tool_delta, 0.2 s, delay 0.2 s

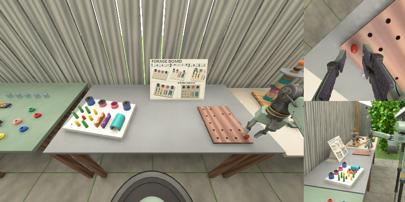R 510 477 286, 0 100 0, -77 0 64, 33. Base. Head 0 42. Camera 552, 0 67 74, 100 0 0

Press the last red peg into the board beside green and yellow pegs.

R501500535500500500467 B500500500 E501500
